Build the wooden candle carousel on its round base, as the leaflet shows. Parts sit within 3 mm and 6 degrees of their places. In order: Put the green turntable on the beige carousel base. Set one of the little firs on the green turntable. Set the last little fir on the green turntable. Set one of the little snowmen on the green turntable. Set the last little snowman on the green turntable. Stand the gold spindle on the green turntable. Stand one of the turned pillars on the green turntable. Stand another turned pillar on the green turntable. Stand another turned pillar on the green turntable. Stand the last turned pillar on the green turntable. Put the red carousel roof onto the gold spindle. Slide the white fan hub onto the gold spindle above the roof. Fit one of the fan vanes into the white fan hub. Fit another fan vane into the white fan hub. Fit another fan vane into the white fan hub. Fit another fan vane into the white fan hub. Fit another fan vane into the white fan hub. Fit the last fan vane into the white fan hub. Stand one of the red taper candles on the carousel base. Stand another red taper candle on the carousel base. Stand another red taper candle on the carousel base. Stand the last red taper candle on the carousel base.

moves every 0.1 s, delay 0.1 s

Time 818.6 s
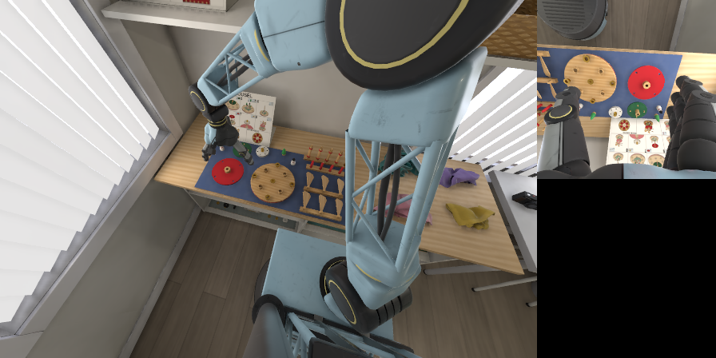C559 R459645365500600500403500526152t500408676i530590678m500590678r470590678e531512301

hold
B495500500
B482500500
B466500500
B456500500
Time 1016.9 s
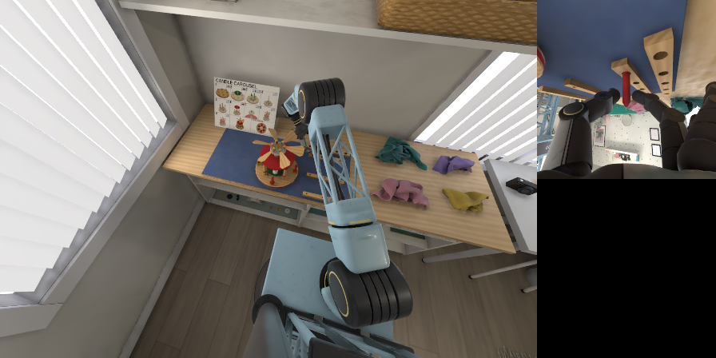C559 R567705426555570454568496574017t500478676i530624657m500518678r470624657e537584368

Rt500504500m500495500
Rt500504500m500495500
Rt500501499m500496498
Rt500505498i500495504m500490496r500495504
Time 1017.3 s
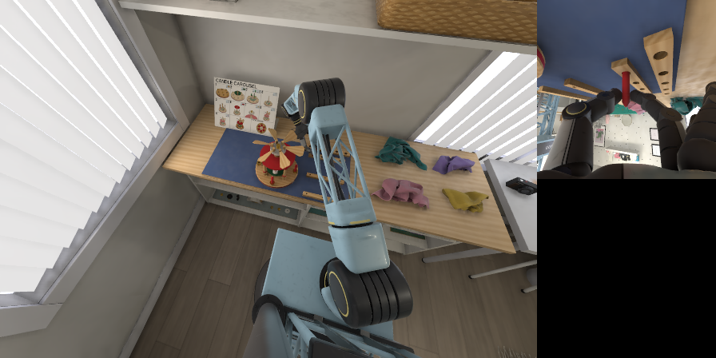C559 R567705426555570454568496574011t500481676i530624657m500515679r470624657e537584368

R500499500t500510496i500493506m500484493r500493506
R500492500t500511496i500492506m500484493r500492506
R499485501t500512496i500492506m500484493r500492506
R492483504i500492506r500492506
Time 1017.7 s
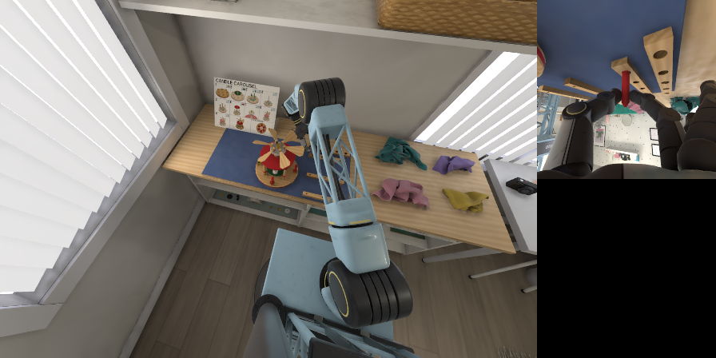C559 R567703426555570454568496574008t500481675i530617663m500513678r470617663e537582367

R482487508500499500500i500492505m500483493r500492505
R466489515i500492505r500492505
R453490519499499499500i500492505r500492505
R443491521500498499500i500492505r500492505
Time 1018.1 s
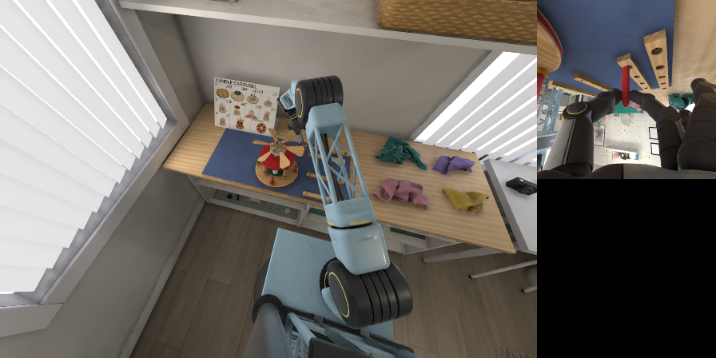C559 R556697431555570454567496574008t500482676i530607669m500513678r470607670e531586367

R438492519500497500500i500492504r500492505
R436493515500496500500i500492504r500493504
R435496510500495500500
R434499502500494500500
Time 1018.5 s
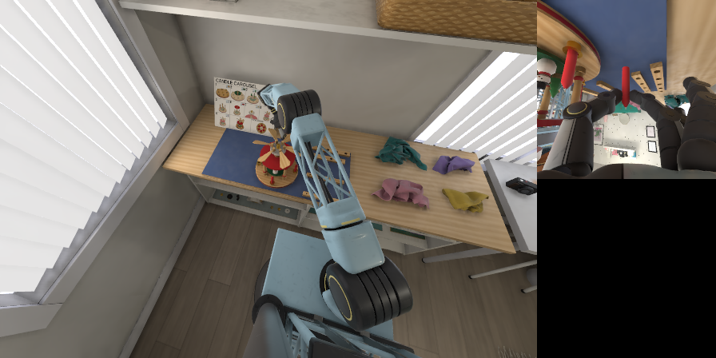C559 R530693438558570457563495577008t500482676i530598675m500513678r470598675e517598367

R434501493499492500500
R437503484499490500500e466504486
R441504475500488500500e467487482
R451502466500487500500
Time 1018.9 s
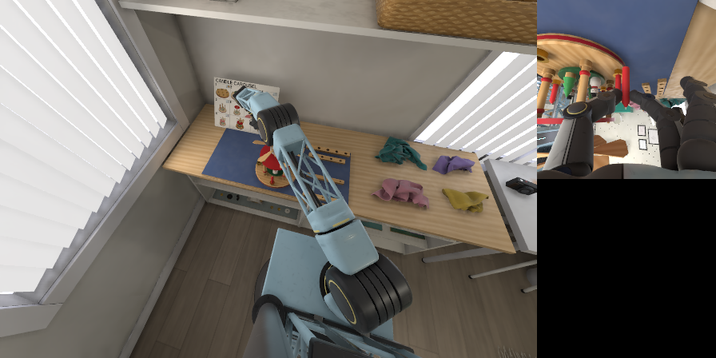C559 R502695434563569465553496585008t500482676i530596676m500513678r470597676e502600361

R461501460500486500500
R471499458500486501500
R480497455500486501500
R488497458500487501500
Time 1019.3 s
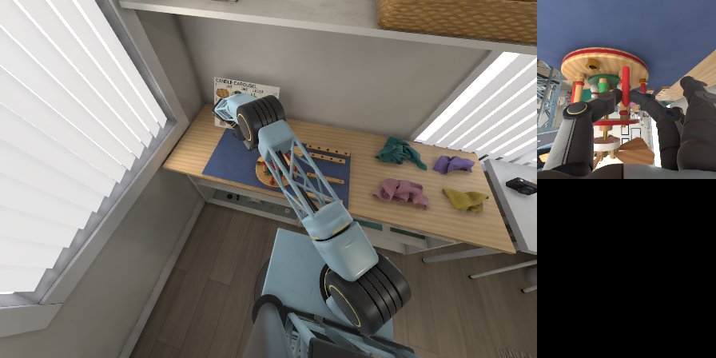C559 R487695417569569479533496594008t500482676i530596676m500513678r470597676e492582349

R494499469500491501500
R498501482500495500500
R500503492
R500503498
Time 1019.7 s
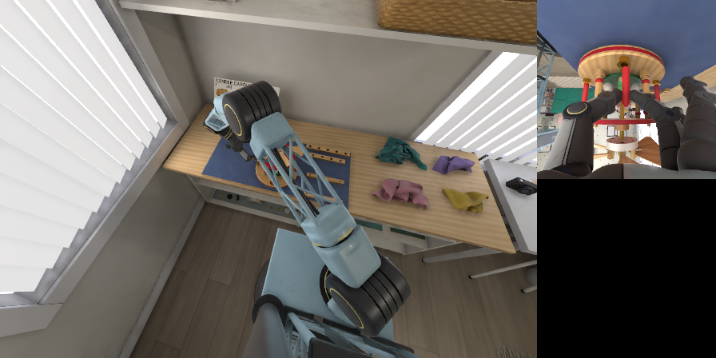C559 R484695405571569488521495598008t500482676i530596676m500513678r470597676e489573343

hold
hold
hold
hold
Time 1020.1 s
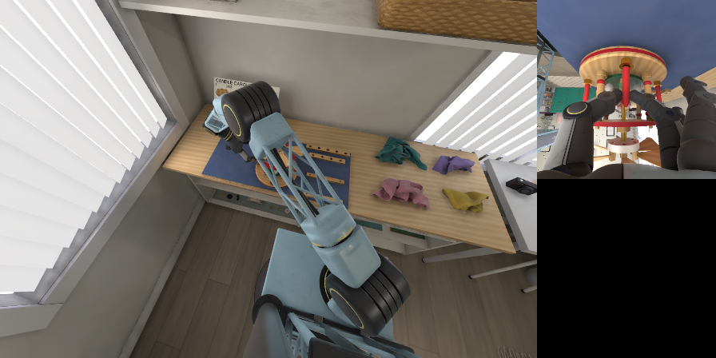C559 R484695405571569488522495598008t500482676i530596676m500513678r470597676e489574343

R501501501500500501500
R501502501
R501503501
R500505500
R500505500
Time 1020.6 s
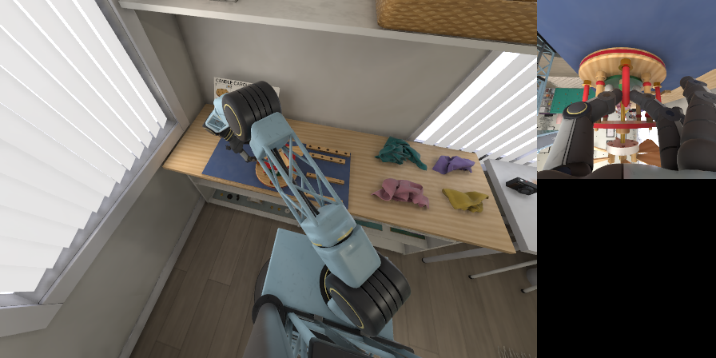C559 R484697406570570488522496598008t500482676i530596676m500513678r470597676e489574344

R500505500
R500505500
R501505500
R501504500
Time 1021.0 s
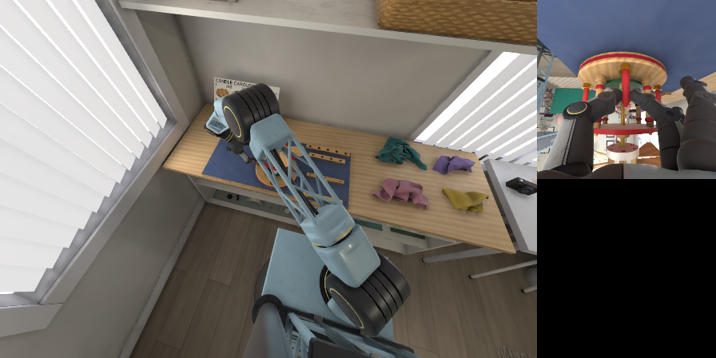C559 R484699406570570487522496598008t500482676i530596676m500513678r470597676e489576344

R500503500e503502504
R500502500e503501503
R501500500e499500499
hold
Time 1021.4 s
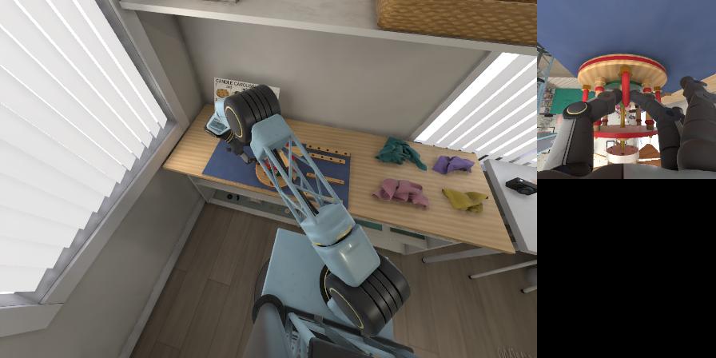C559 R484700406570570487522496598008t500482675i530596676m500513678r470597676e489577345

hold
hold
hold
hold
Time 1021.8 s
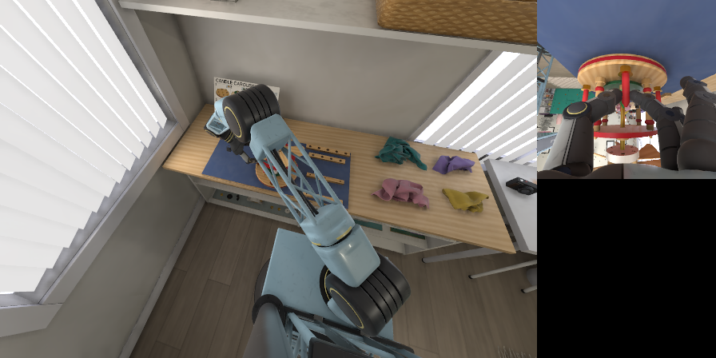C559 R484700406570570487522496598008t500482676i530596676m500513678r470597676e489576345

R500499500t500508497i500499500m500487495
Rt500503499m500496499
Rt500499500i500501500m500501500
Ri500501500
Rt500499500
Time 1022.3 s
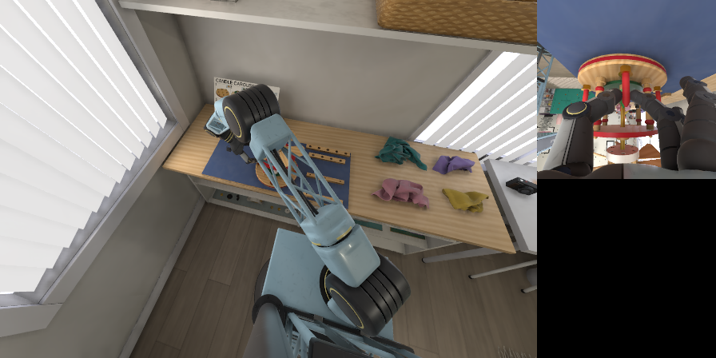C559 R484699406570570488522496598011t500481676i530596676m500516679r470597676e489576345

R500499500t500499500m500500499
R498497500t500497500m500502500
R494493501t500493500i500509495m500509500r500509495
R488487502t500490500i500517490m500511500r500516491
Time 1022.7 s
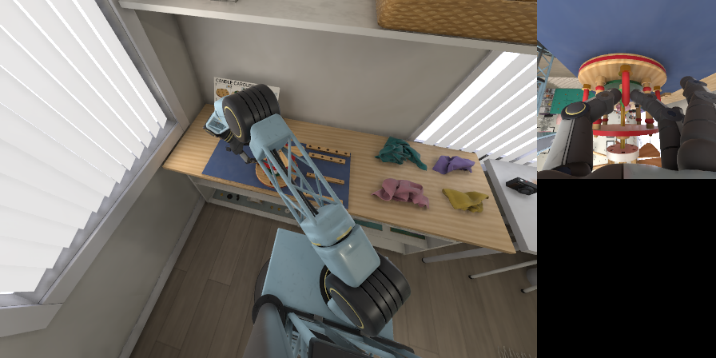C559 R483698406570570488522496598017t500478676i530598675m500518678r470599675e489576344

R482482504t500488500i500520488m500512500r500516490
R473478507t500488500i500518488m500511500r500513491
R466476510t500490500i500512491m500510500r500510492
R466477511t500495500i500507494m500506500r500510492
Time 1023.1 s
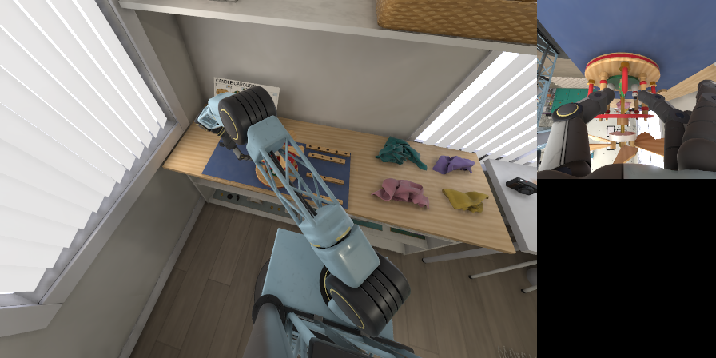C559 R472689409570570488522496598045t500464676i530621661m500532678r470617663e485578343

R472480509r500507494
R482486506i500502498
R489492503r500502498
R496497501
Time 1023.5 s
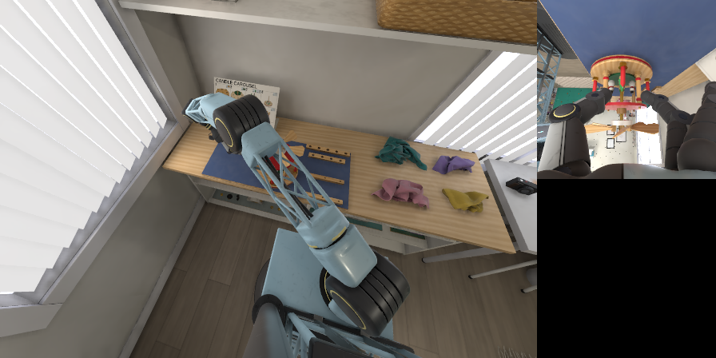C559 R463682412570570488522496598049t500463676i530624657m500535678r470624658e482582342

R499499500
hold
hold
hold
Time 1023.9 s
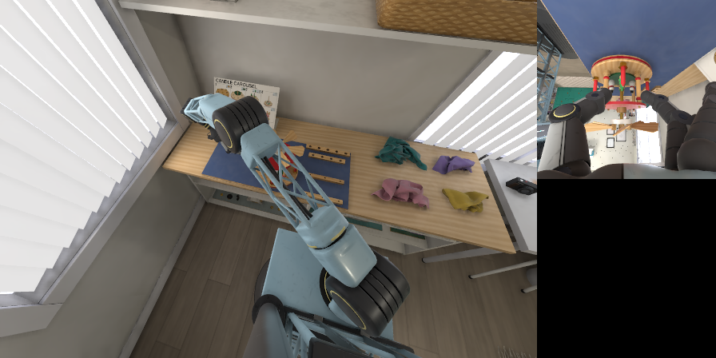C559 R462682412570570488522496598049t500463676i530624657m500535678r470625657e482583342

hold
hold
hold
hold
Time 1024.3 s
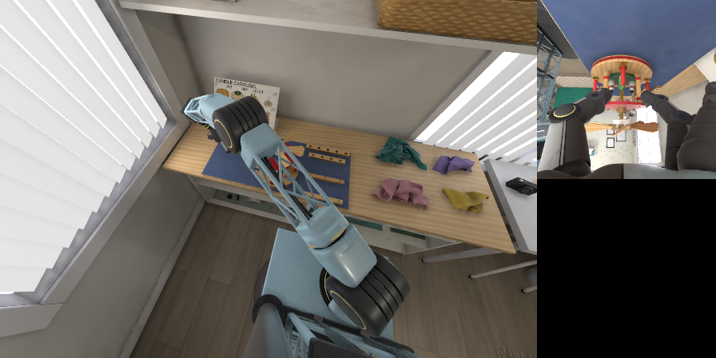C559 R462682412570570488522496598049t500463676i530624657m500535678r470625657e482583342

hold
hold
hold
hold
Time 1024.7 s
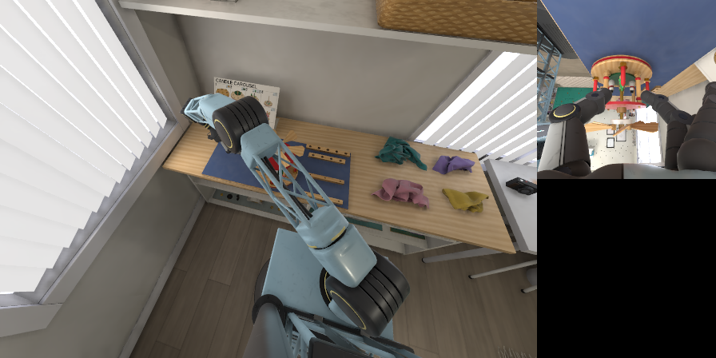C559 R462682412570570488522496598049t500463676i530624657m500535678r470625657e482583342

hold
hold
hold
hold
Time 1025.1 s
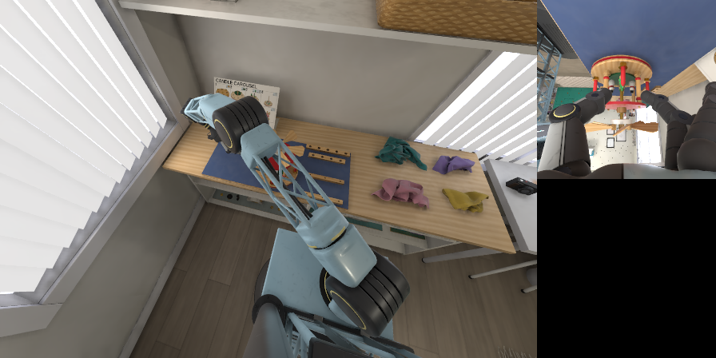C559 R462682412570570488522496598049t500463676i530624657m500535678r470625657e482583342

done
